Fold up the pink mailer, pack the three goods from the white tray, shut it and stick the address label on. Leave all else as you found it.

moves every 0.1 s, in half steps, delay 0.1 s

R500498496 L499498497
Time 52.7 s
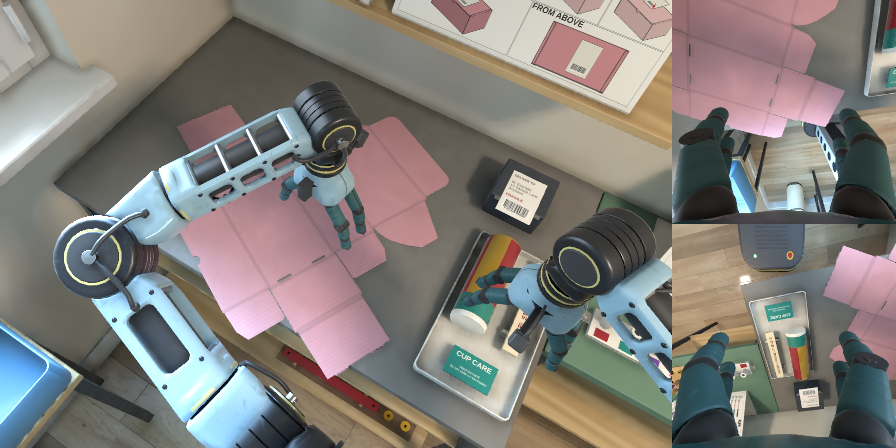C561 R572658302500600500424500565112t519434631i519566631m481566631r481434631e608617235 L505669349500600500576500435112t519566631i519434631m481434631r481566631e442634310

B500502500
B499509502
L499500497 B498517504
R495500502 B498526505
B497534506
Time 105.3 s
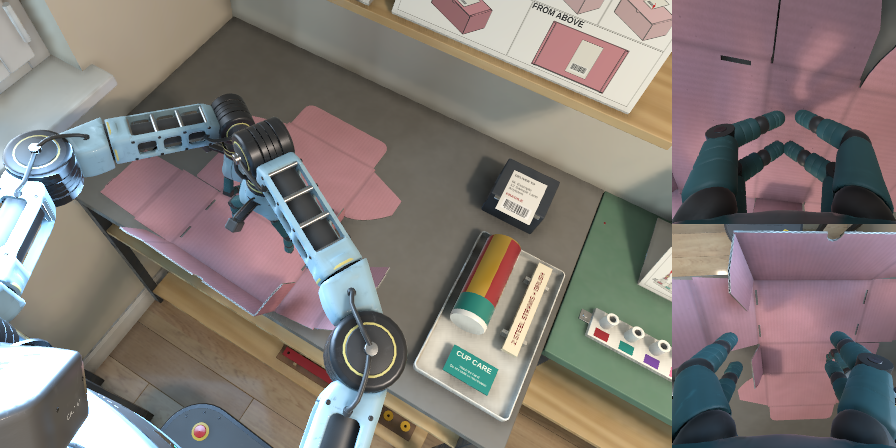C561 R481692355498600500415498553096t519444631i519556631m481555631r481443631e516648287 L465725394503600496536503593016t518522628i519490624m481490623r481510623e398659356

Rt500502500i500498500m500497500r500503500 Lt500495485i500498487m500497488r500502488
R499502497t500498499i500502499m500504499r500498499 Lt500494490i500502492m500499495r500501495
Ri500508498 Lt500498497i500501497m500500498r500500498
Rm500506499 Lt500498498i500501497m500501498r500499498
Lt500495498i500507497m500509496r500491496
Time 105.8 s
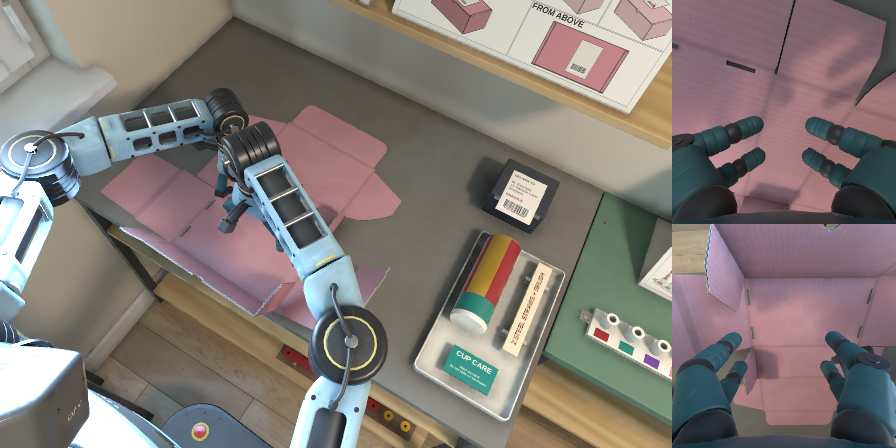C561 R478697357499600500415499553089t519447631i519552632m481552632r481448632e513650288 L463725395504600494528504596035t518526610i519474611m481474611r481526611e397659356

R499504497 L498498499500498500500t500499500i500501500m500501500r500499500
R493522501500500500500t500499500 L491498505498488499500i500499500m500499500r500501500
R487542505 L483496510496480498500
R482554507 L476498516494474498500t500501500
R482564507 L472498519493470495500
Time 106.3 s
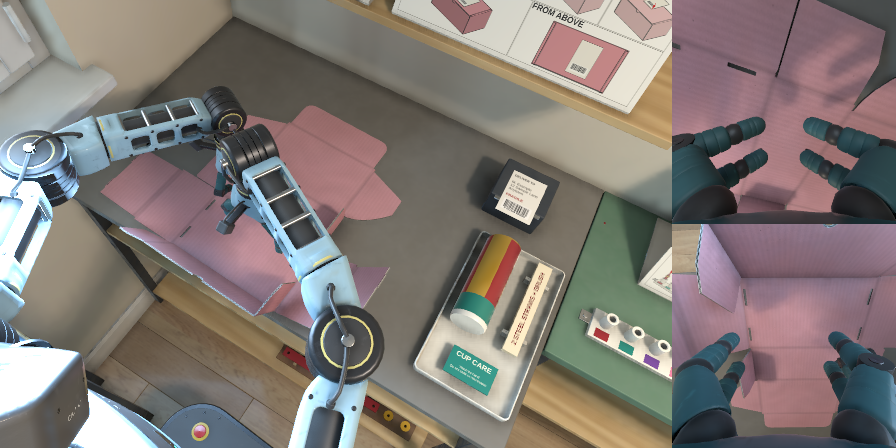C561 R477700358499600500415499553093t519446631i519555631m481554631r481446631e511651289 L462725396505600494523505597033t518525610i519476610m481476610r481524610e396659356

R487580505 L468498523492462494500
R494596499501500498500 L463496525492458494500
R499606497 L460496526489454495500
R500598496 L458496527489452495500
R502566496 L458496527489452495500
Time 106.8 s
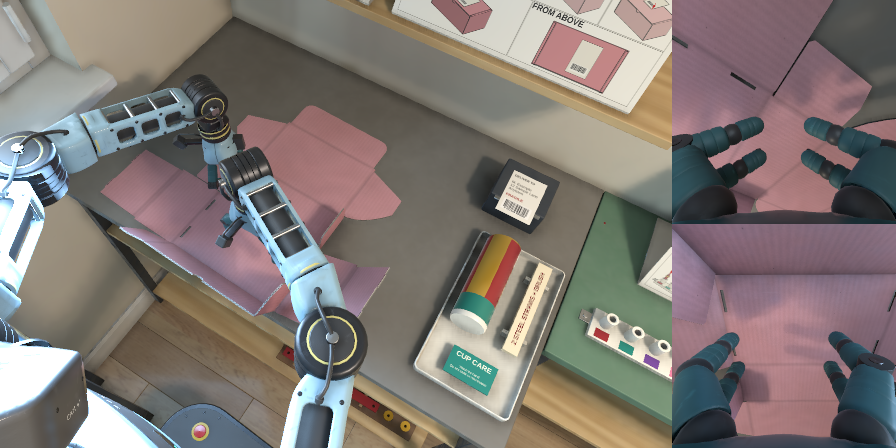C561 R475717359500600500415500553093t519445631i519555631m481554631r481446631e508659290 L455725401511599490497511599034t518525610i519475610m481475610r481525610e392660356

L457496529490452493500
R500510496 L457496529490452493500
L459498528489452495500
L470504520486452496500
L479510513486454498500
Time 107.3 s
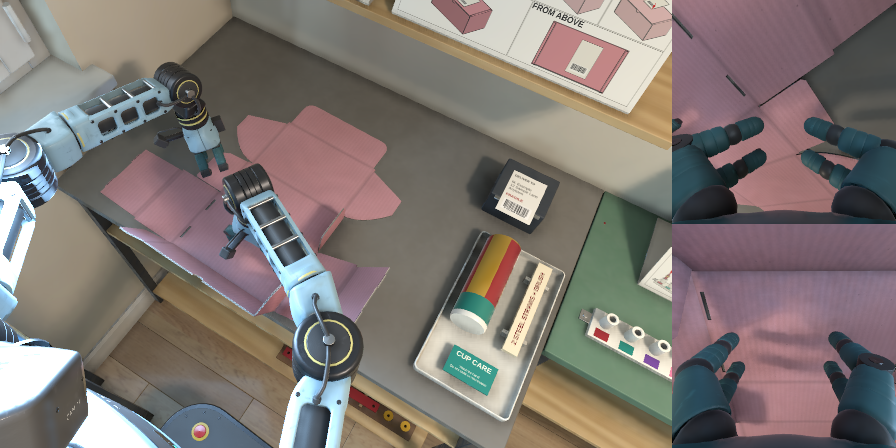C561 R475725359500600500415500553093t519445631i519555631m481554631r481446631e507663289 L446724408519597487464519591034t518525610i519475610m481475610r481525610e387661356

L485516509483454499500
L488516508483454499500
L489516506481454498500
L489518506481454498500
L489516506481454498500
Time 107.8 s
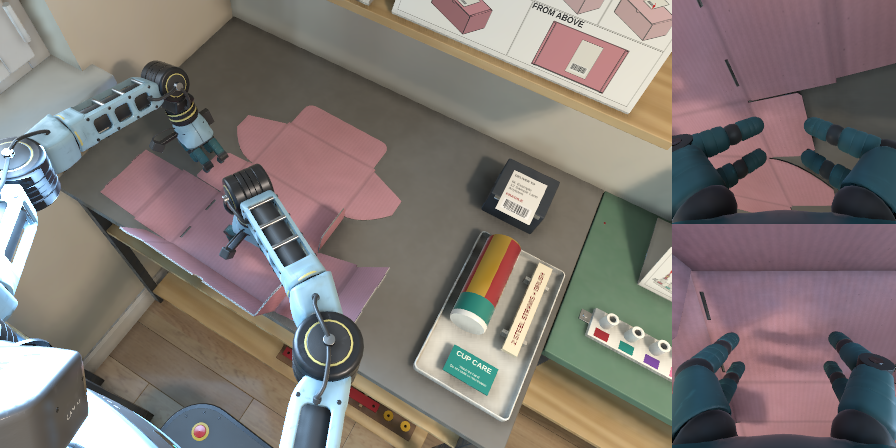C561 R475725359500600500415500553093t519445631i519555631m481554631r481446631e507663289 L443727410526595482437530571034t518525610i519475610m481475610r481525610e388663356

L489516506484458497500
L491510501489472500500
hold
hold
hold
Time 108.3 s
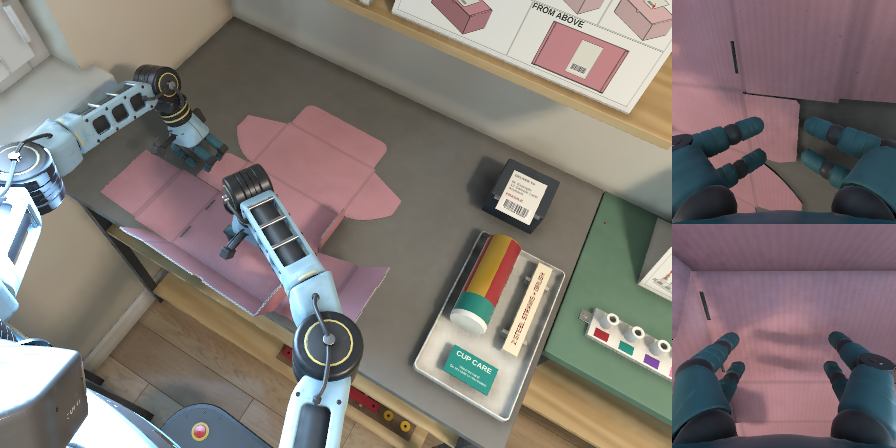C561 R475725359500600500415500553093t519445631i519555631m481554631r481446631e508663289 L441730412531593480422537550034t518525610i519475610m481475610r481525610e389665355

L501498498
hold
hold
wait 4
R502498494 L501498494
hold
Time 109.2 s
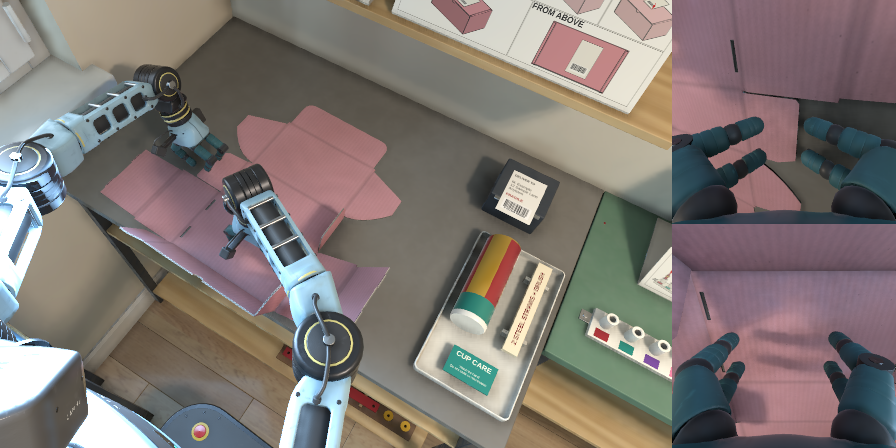C561 R475725359500600500415500553093t519445631i519555631m481554631r481446631e507663289 L441730412531593480422537550034t518525610i519475610m481475610r481525610e389665355

R502496494
hold
R500498496
hold
hold
R502500496 L503512493
